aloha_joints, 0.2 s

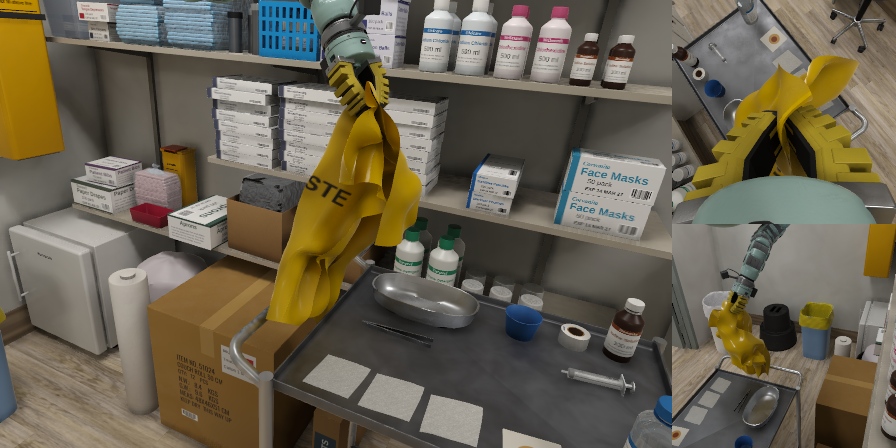R joints 84 8 30 16 23 -25 -123, -97 -354 1256, -59 -18 -79, -28 96 -1, 0. Torso joints 1026. Camera -709 -81 1348, 86 -33 -39, -33 -94 6
[1.473, 0.134, 0.528, 0.273, 0.399, -0.442, -2.148, 0.00, 1.026]

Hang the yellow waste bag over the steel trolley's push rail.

[1.473, 0.135, 0.527, 0.271, 0.400, -0.441, -2.150, 0.00, 1.026]
